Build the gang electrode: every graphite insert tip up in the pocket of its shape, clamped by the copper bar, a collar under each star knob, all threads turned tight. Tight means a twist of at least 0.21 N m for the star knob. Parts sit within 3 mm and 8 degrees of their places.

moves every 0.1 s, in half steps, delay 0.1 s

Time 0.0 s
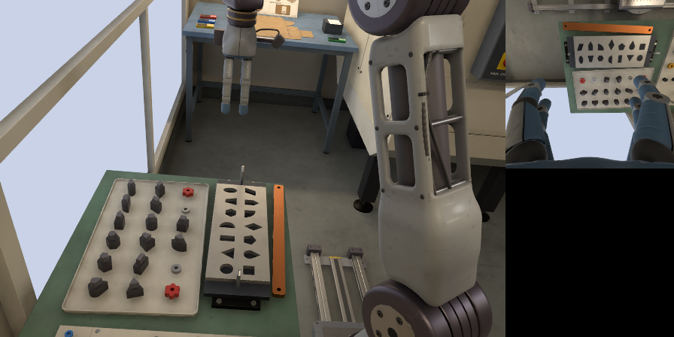C534 R499590457500600501502501400126t518426647i518574647m482574647r482426647e547518376

hold
R498496495t500504500i500496500m500496500r500504500
R493490486500498500500t500507500i500493500m500493500r500507500
R479488466500496500500t500510500i500490500m500490500r500510500
R466490441500494500500t500510500i500490500m500490500r500510500
R455492419500490500500t500509500i500490500m500490500r500510500
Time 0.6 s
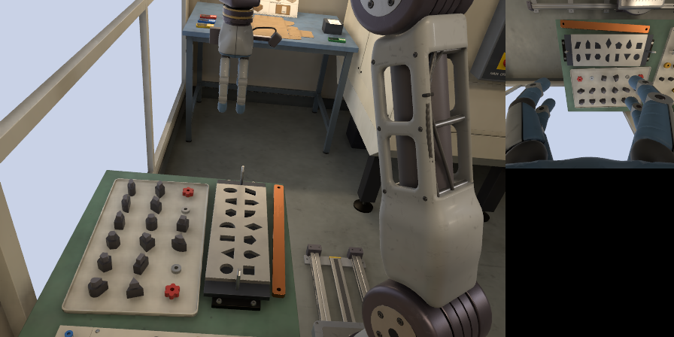C534 R497589453500600501503501400117t518433647i518566647m482566647r482434647e547517374

R449496408500488500500t500507500i500489500m500489500r500511500
R444498404500490500500t500505500i500489500m500489500r500511500
R444500404500490500500t500505500i500489500m500489500r500511500
R444500404497488501500t500506500i500489500m500489500r500511500
R445500402497488501500t500507500i500489500m500489500r500511500
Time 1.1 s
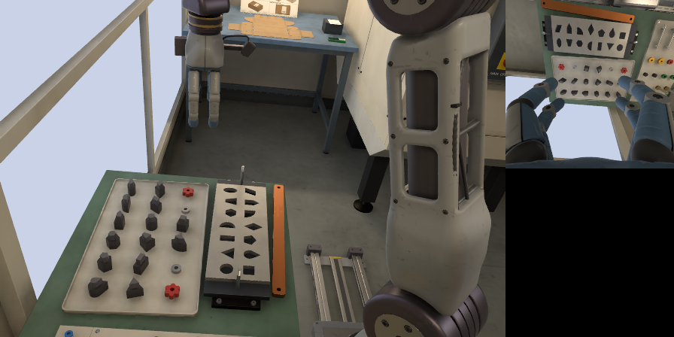C534 R483588427500600501513501401087t518446647i518549647m482549647r482451647e548513361

R445498402498488499500t500508500i500489500m500489500r500511500
R445500402500488500500t500509500i500489500m500489500r500511500
R444502404499488502500t500509500i500488500m500488500r500512500
R447500403499490502500t500509500i500488500m500488500r500512500
R448510410498490499500t500509500i500488500m500488500r500512500
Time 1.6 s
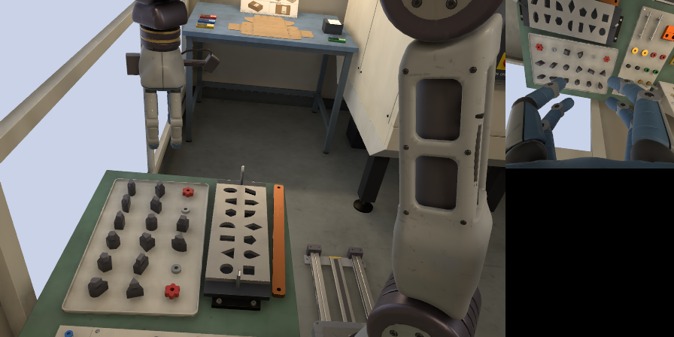C534 R468588402500600501524501403058t518459647i518532647m482532647r482467647e547511352

R452522416498490499500t500510500i500488500m500488500r500512500
R461540432497492501500t500510500i500494500m500494500r500506500
R473554450499494502500t500511499i500494499m500494499r500506499
R482564469t500511499
R492566484t500505499i500498499m500498499r500502499
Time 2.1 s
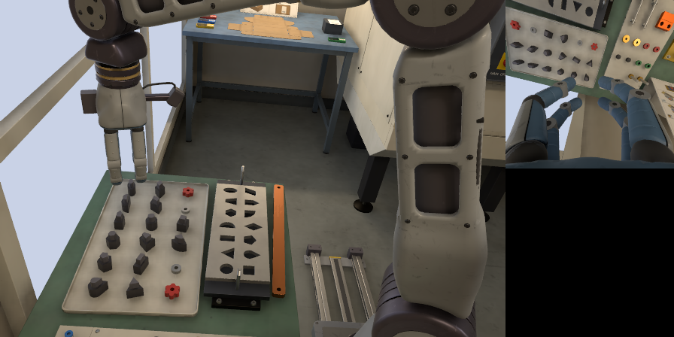C534 R458597384500600501531501405030t518474647i518520647m482520647r482480647e543512348

R497566492t500507498i500486496m500486496r500514496
R499566497t500501500i500499500m500499500r500501500
R500564500t500503501i500501501m500501501r500499501
R502564501t500502501
R502562501t500508497i500488495m500488495r500512495
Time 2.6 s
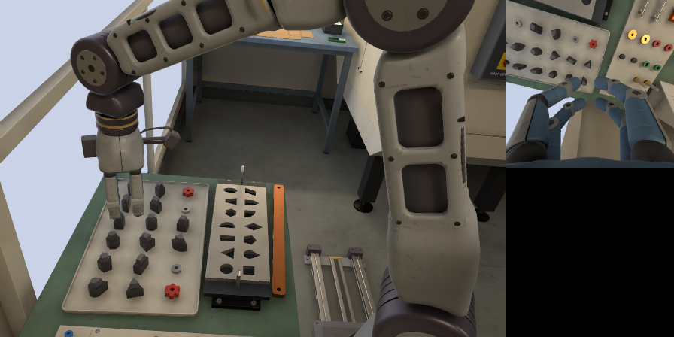C534 R457615382500600501531501405019t518480646i518516646m482516646r482484646e538513350

R500562500t500501500i500501500m500501500r500499500
R500564500
R500564500t500497502
R500564500
R500564500
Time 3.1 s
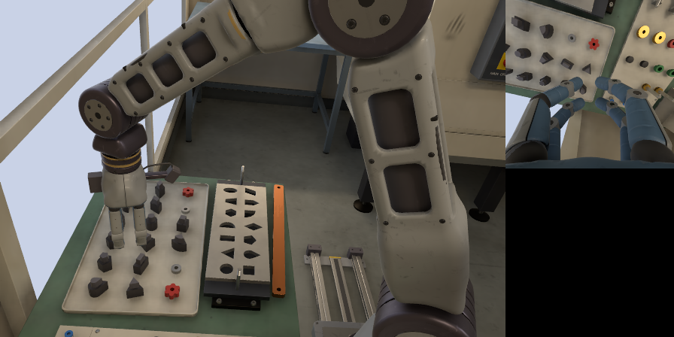C534 R457631382500600501531501405018t518482646i518516646m482516646r482484646e531516353

R502564501
R502562501
R500562500
R501564498
R500562500
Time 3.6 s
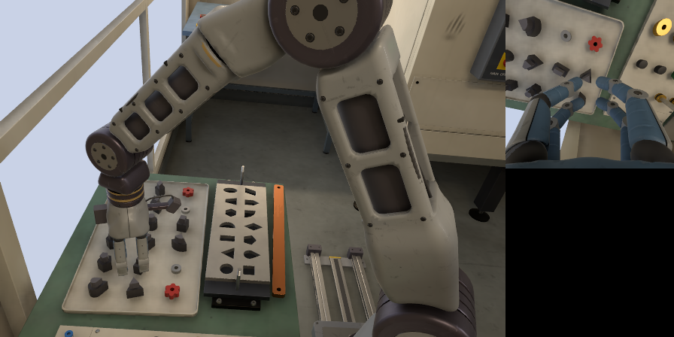C534 R457648382500600500531500405019t518482647i518517646m482517646r482483646e522521356

R500560500
R500548500
R500534500
R500518500
R500510500
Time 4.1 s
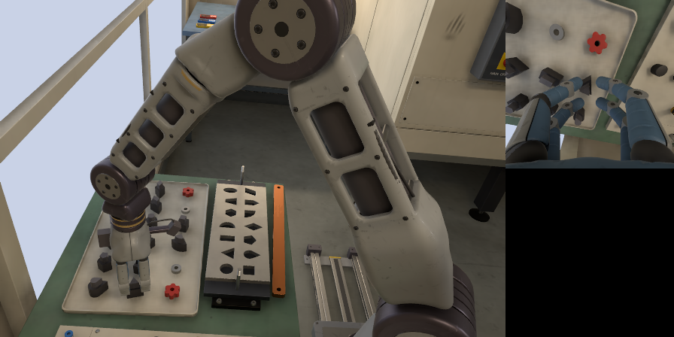C534 R457660382500600500531500405019t518482647i518517646m482517646r482483646e515526359

hold
R500502500
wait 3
R500504500
R500510500
R500518500
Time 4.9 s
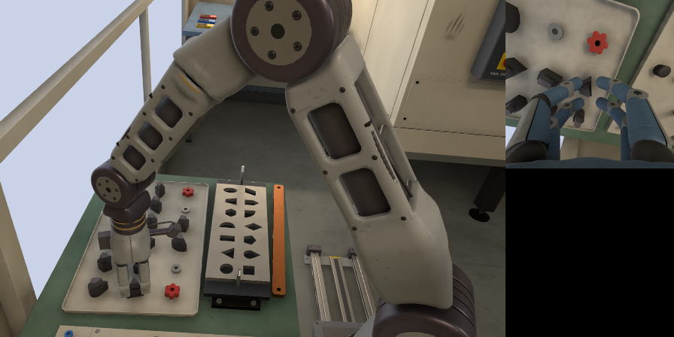C534 R457662382500600501531501405019t518482647i518517646m482517646r482483646e514527360

R500522500
R500518500
R500512500t500502500i500499500m500499500r500501500
Rt500505500i500496500m500496500r500504500
hold
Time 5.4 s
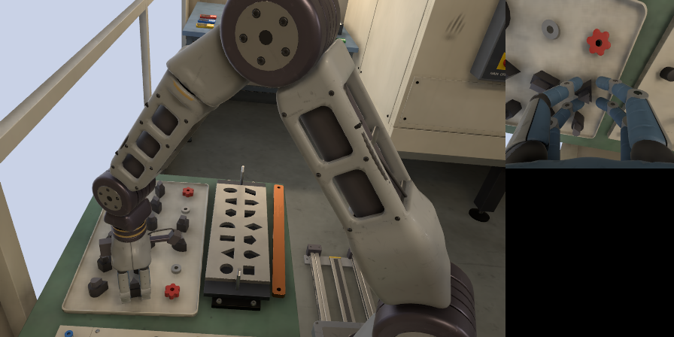C534 R457666382500600501531501405018t518483647i518517646m482517646r482483646e511529361

Rt500505500i500496500m500496500r500504500
Rt500505500i500496500m500496500r500504500
Rt500505500i500496500m500496500r500504500
Rt500505500i500496500m500496500r500504500
Rt500505500i500496500m500496500r500504500
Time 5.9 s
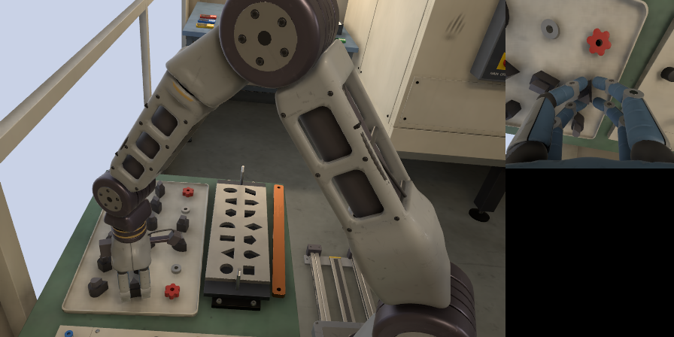C534 R457666382500600501531501405005t518491647i518511646m482511646r482489646e511529361

Rt500504500i500496500m500496500r500504500
Rt500501500i500499500m500499500r500501500
Rt500505498i500493497m500493497r500507497
Rt500509495i500486493m500486493r500514493
R500498500t500512493i500482491m500482491r500518491
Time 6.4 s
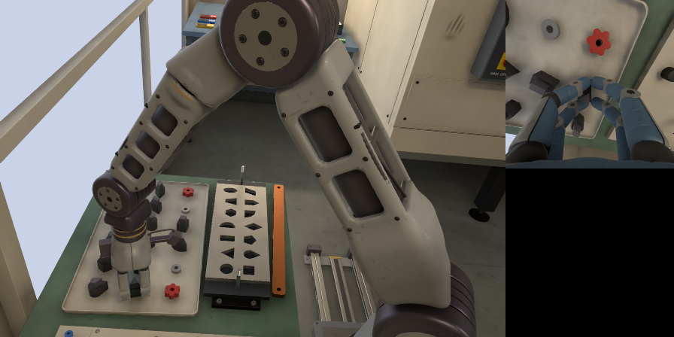C534 R457666382500600501531501405000t519494647i518509647m482509647r482491647e511529361

R500490500m500484492
R503476503500502500500r500516492
R516458509498508499500
R532446517498516499500
R554450531500528500500
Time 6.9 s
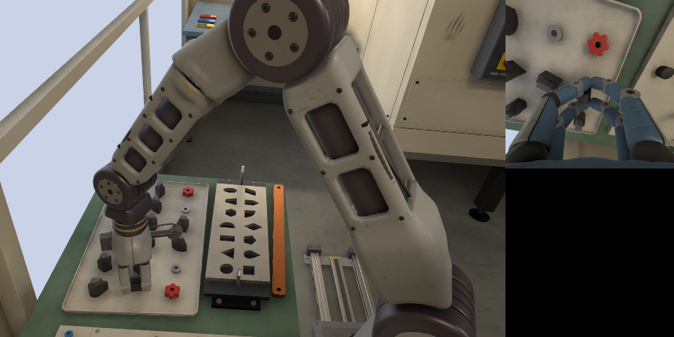C534 R459662383500600500529500404000t519496645i518508646m482506645r482493646e515526360

R573466543501540498500
R586482548501546498500
R590494550500548500500
R592498551500548500500
R590500550501546498500
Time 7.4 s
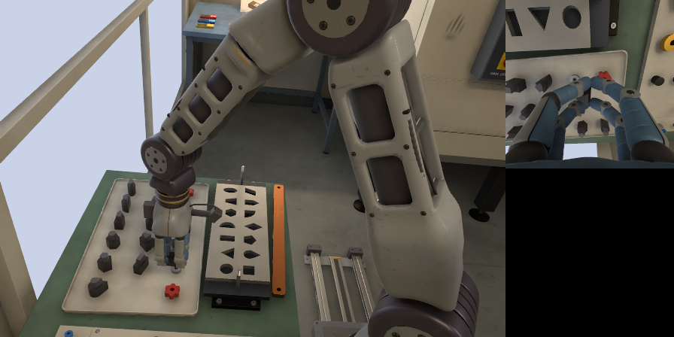C534 R475654392500600500499500400000t519496645i518508646m482506645r482493646e529519362

R582500547501544498500
R573502543501540498500
R562506534501532498500
R548510526501524498500
R532510517500516500500
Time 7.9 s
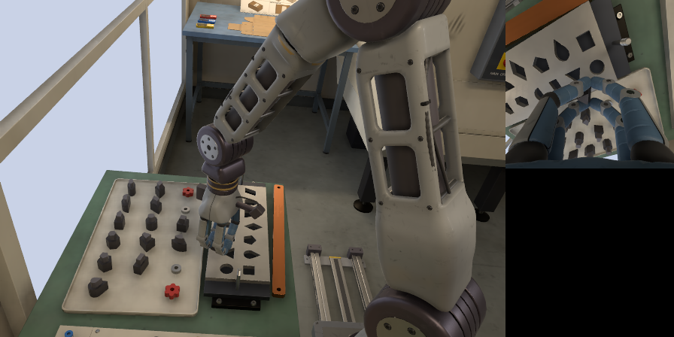C534 R496654405500600500460500408000t519496645i518508646m482506645r482493646e539517367

R518510509500510500500
R507510503
R502508501
R500506500
hold
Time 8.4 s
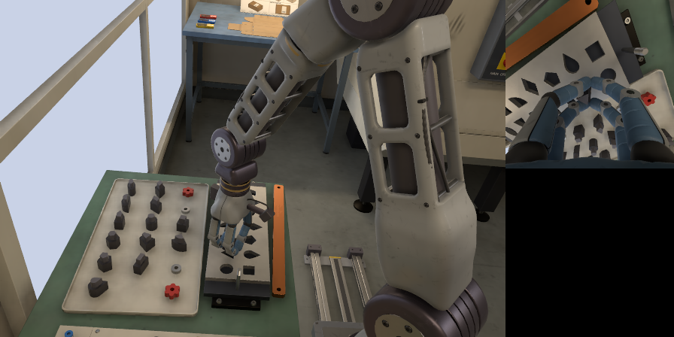C534 R502657408500600500451500413000t519496645i518508646m482506645r482493646e540517369

R500502500
hold
hold
R497502501503494499500
R496504500503488497500
R496506498502490496500
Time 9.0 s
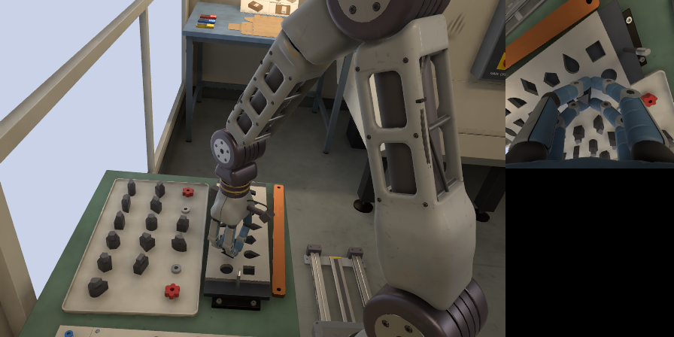C534 R502657408500600500451500413000t519496645i518508646m482506645r482493646e540517369

hold
R500506500
R502506501
R500510500
R500510500
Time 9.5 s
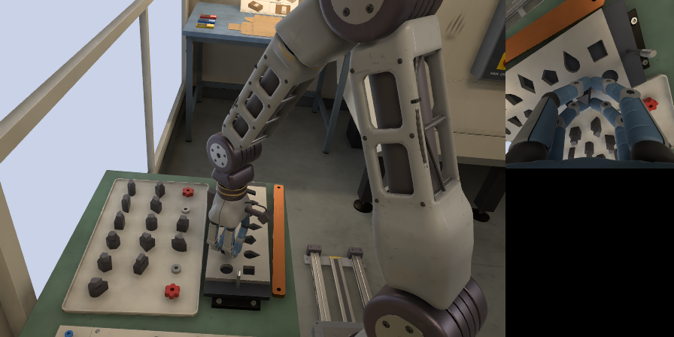C534 R502659408502600501456502410000t519496645i518508646m482506645r482493646e538518370

R500512500
R500508500
R500506500
R500504500
hold
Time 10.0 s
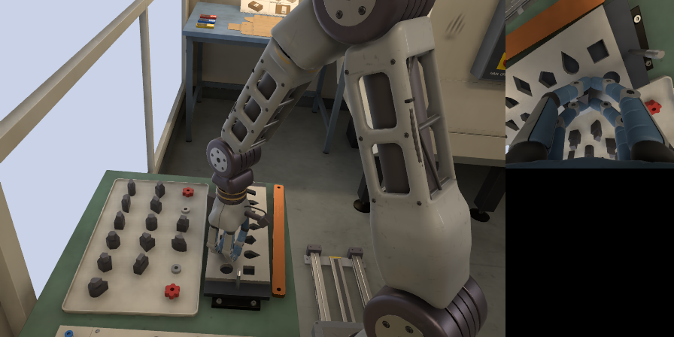C534 R502661408502600501456502410000t519496645i518508646m482506645r482493646e537519372

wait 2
Rt499508496i500486493m500488494r500513494
Rt499500498i500495496m500497497r500504497
Rt499491500i500505500m500507500r500494500
Rt500488501i500509501m500510501r500491501
Rt500488502i500510502m500511502r500490502
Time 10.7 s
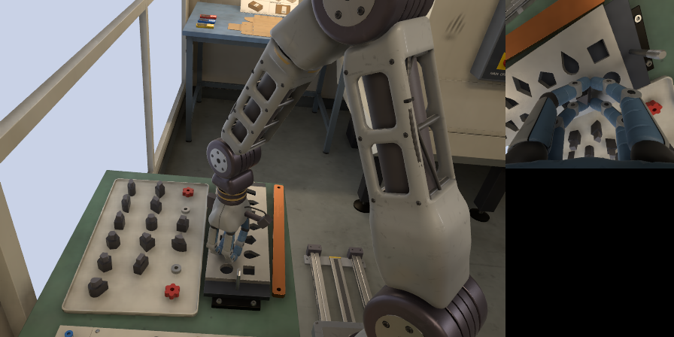C534 R502662408502600501456502410000t519493645i518508645m482507645r482491645e536519372

Ri500506501m500506501r500493501
Rt500498501m500502501r500498501
Rt500501500
Rr500501500
R500498500
R500490500
R500478500
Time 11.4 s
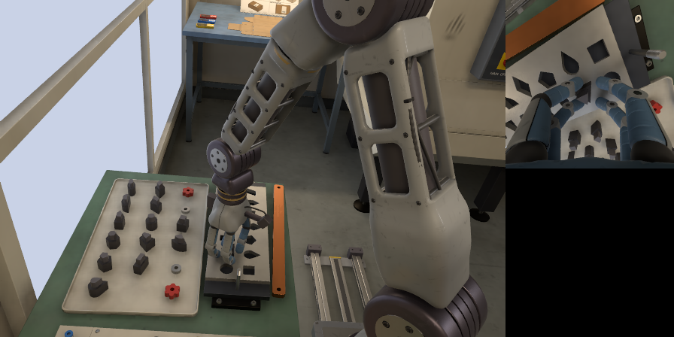C534 R502662408502600501456502410017t519483647i518517646m482516647r482483647e536519372

R492460499499498497500
R476440496496496494500
R447444491493494486500t500497500i500503500m500504500r500496500
R413468486488492476500t500494500i500506500m500506500r500493500
R387492480485488468500m500506500r500494500
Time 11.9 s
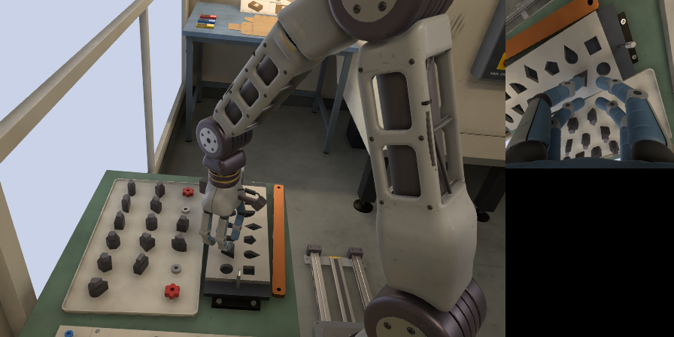C534 R497650407506600499458502409018t519483647i518517646m482517647r482483647e538517366

R379498479484488465500
R384498478486488466500
R387500480487488469500
R405510483489490474500
R434530488491494481500
